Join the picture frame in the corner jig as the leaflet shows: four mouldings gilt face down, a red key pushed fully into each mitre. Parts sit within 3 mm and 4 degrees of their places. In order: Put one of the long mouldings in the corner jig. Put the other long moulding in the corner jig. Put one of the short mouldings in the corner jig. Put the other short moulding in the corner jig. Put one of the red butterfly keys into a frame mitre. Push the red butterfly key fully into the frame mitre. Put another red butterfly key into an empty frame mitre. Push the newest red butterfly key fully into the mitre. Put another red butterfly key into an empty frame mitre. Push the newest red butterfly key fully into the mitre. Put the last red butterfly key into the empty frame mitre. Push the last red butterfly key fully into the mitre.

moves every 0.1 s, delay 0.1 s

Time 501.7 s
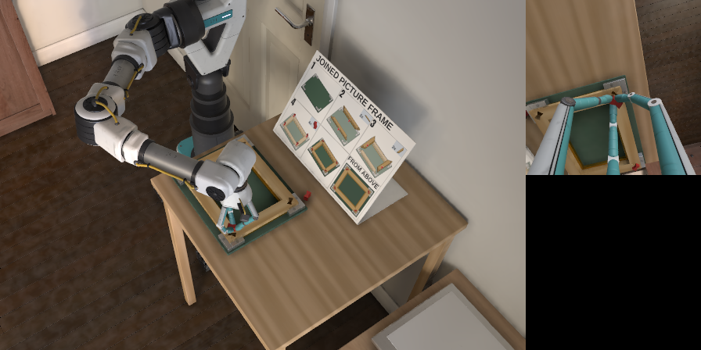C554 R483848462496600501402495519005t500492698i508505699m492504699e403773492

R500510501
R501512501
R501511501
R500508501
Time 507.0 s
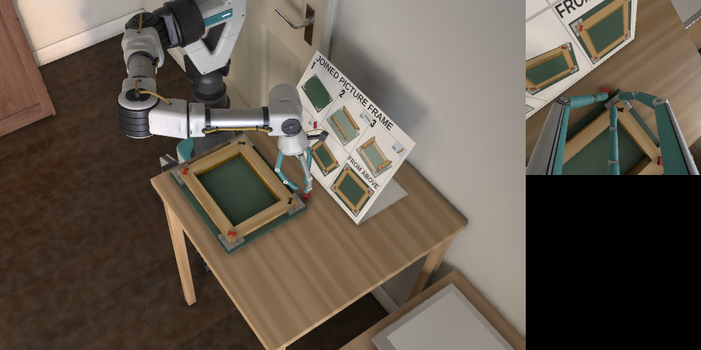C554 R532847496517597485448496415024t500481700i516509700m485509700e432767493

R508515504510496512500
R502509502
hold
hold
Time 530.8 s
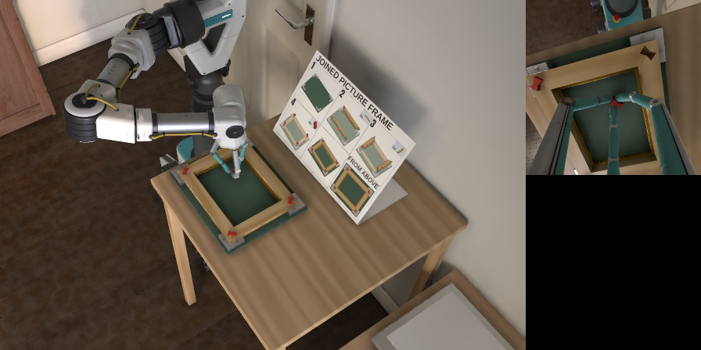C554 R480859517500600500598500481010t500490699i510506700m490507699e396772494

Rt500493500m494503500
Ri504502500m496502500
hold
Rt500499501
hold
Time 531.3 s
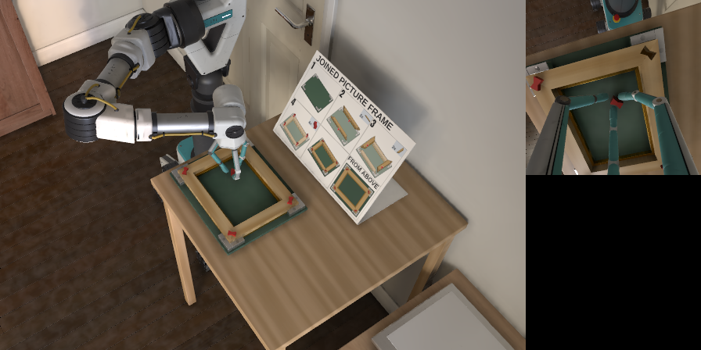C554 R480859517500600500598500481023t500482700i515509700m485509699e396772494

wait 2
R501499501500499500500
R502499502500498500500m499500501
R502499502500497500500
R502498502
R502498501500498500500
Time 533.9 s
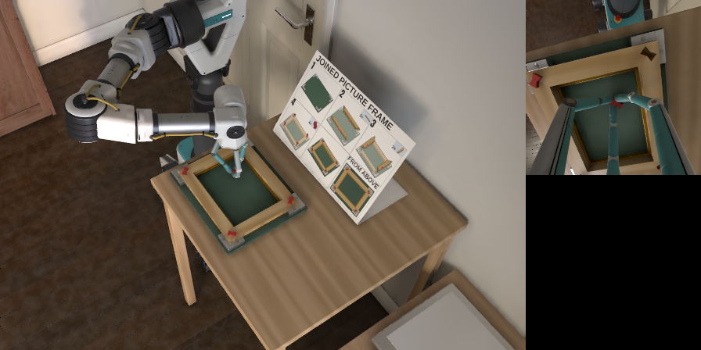C554 R480858517500600500599500484004t500493699i508504699m492505699e396772494

R501472506
R503467515500501499500
R504468527e503482503
R507477542499502498500e511481501
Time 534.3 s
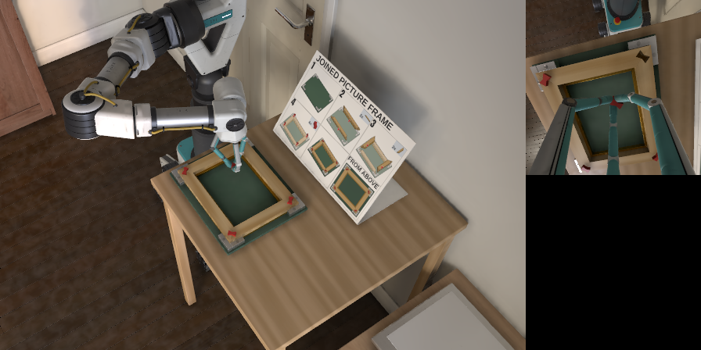C554 R481850519501600500599499484004t500493699i508504699m492505699e396768495

R509486552499502497500e520483500
R509494555i479489490m522489490e525487498
R508497550500502498500e524490497
R505501537e518493498
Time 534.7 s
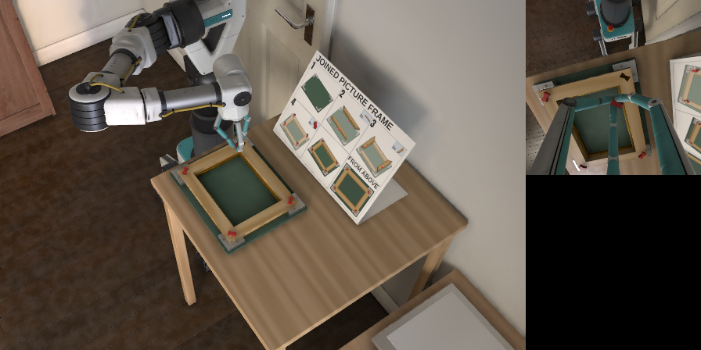C554 R483846533503600499598497482004t500493699i508504699m492505699e402763495

R503503523501501499500
R502506512
R501507505
hold
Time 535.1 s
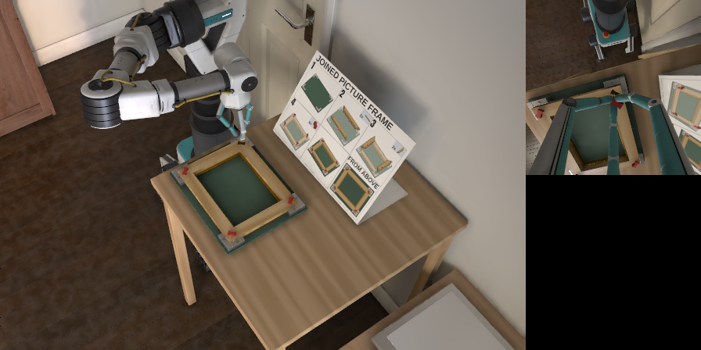C554 R484847542504600499598496481004t500493698i508504699m492505699e409761494

hold
hold
hold
R500501502
R499503503499500499500t500514495i478490490
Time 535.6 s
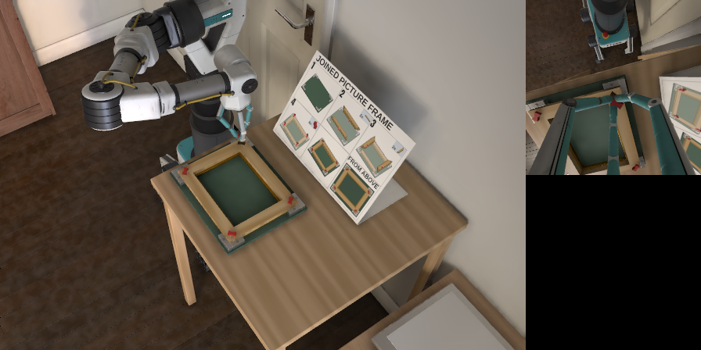C554 R484848542504600500598496481004t500493698i508504699m492505699e409762494

R499508503
R499512503
R499512503
R500510502
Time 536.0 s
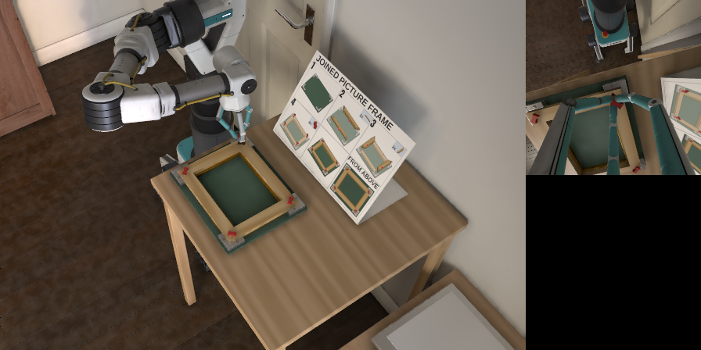C554 R484850543505600499598495481004t500493699i508505699m492505700e409763494

R500507502
R500505501
R500504501
R500504501
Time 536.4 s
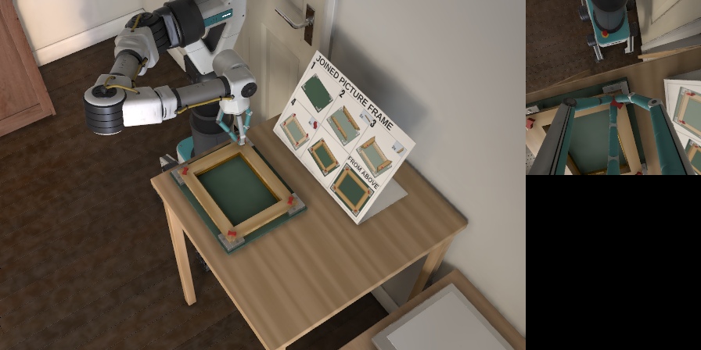C554 R484854543505600499598495481004t500493699i508505699m492505700e410765493

hold
R500502502
hold
hold
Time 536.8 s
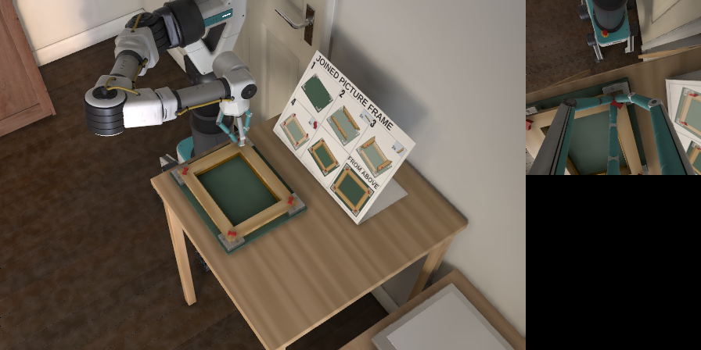C554 R484855543505600499598495481004t500493699i508505699m492505700e410765493

hold
R501500501t500510497i483492493m517492493
R501501501t500503499i494497498m506497498
R501500501t500499500i501500500m499500500
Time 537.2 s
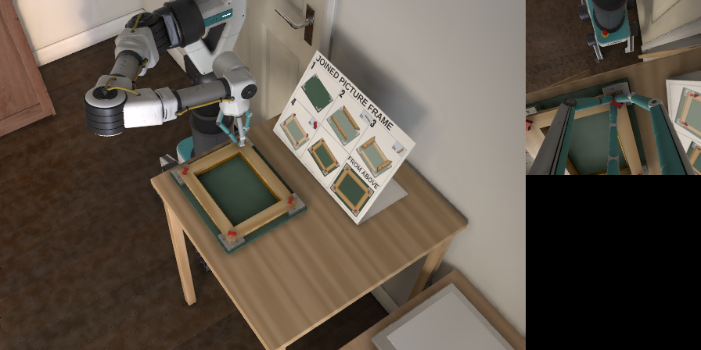C554 R484855543505600499598495481005t500493699i508505699m491505700e410766493

Rt500499500i501501500m499501500
R500498501t500498500i501501500m498501500
R500495502t500498500i502501500m498501500
R501491502t500494500i505503500m495503500
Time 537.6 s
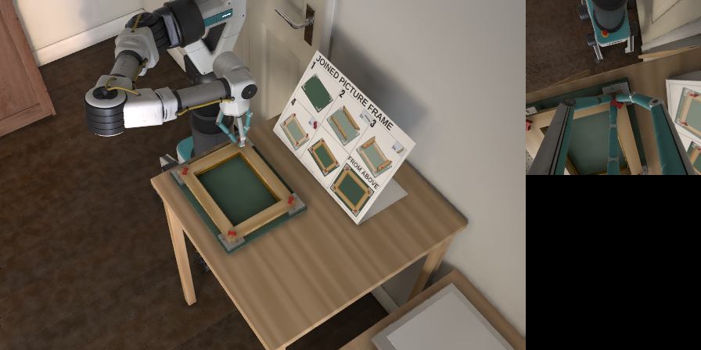C554 R484855543505600499598495481010t500490699i510506700m489506700e410765493

R503488501t500492500i506503500m495503500
R510489499
R516492497i502501500
R518496497e511497500
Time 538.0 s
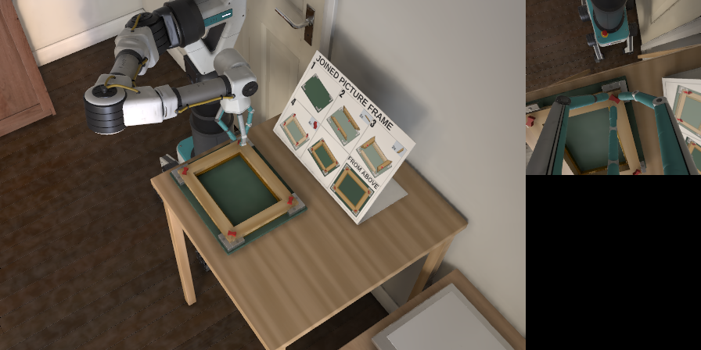C554 R486852542505600499598495481023t500482699i516509700m484509700e411764493

R516500498
R510505499
R505508500
R502509500
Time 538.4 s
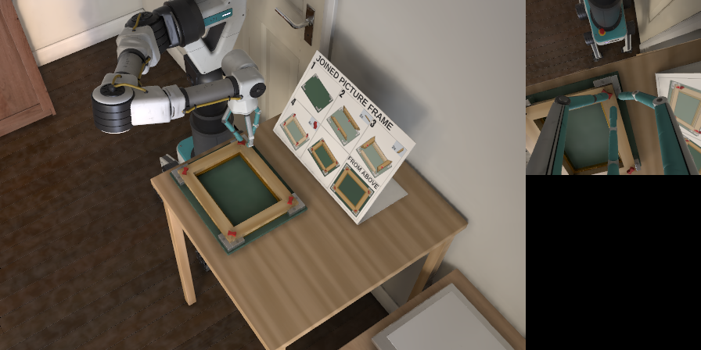C554 R490853541505600499598495481024t500482699i516509700m484509700e415764493

R501508501
Rt500499501
Rt500497502
hold
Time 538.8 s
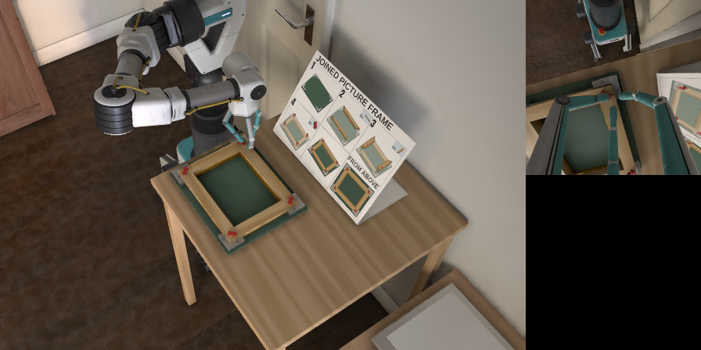C554 R490854541505600499598495481022t500484698i516509700m484509700e415765493

hold
R501502501t500496503
R501497501t500495503
R501486501
R503474499t500493502i502501500m498501500
